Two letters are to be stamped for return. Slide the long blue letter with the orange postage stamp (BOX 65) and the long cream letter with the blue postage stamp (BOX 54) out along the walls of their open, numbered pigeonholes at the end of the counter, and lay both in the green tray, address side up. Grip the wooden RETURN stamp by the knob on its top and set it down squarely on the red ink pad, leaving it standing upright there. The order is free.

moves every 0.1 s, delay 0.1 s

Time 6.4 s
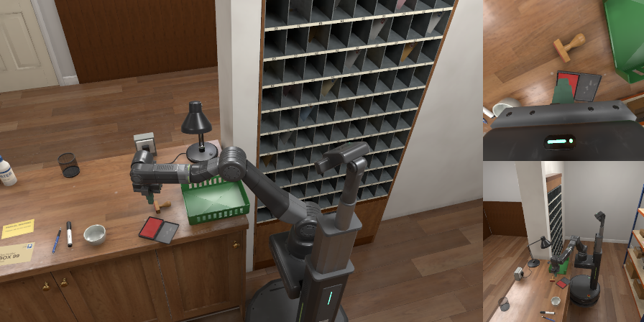C541 R407826545500600500599500487000e497751526

R512506513500527500500
R513507514500530500526
R514507515500531500500
R514506516500531500513
R515506515500531500500
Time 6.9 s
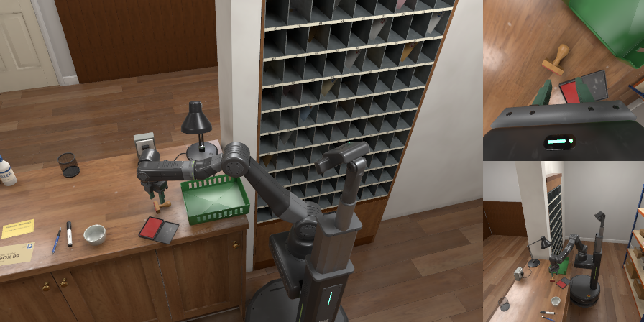C541 R414830553500600500579500439057e501748529

R514507515500531500500
R513506514500528500500
R511505512500524500500
R509503508500518500500
R506502505500511500500
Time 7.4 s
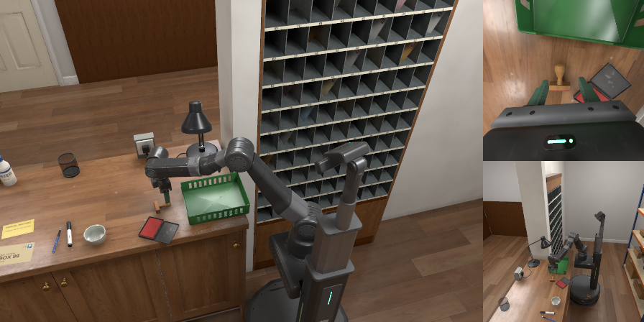C541 R420833560500600500539499408060e503746532

R503501502501505500500
hold
hold
hold
hold
hold
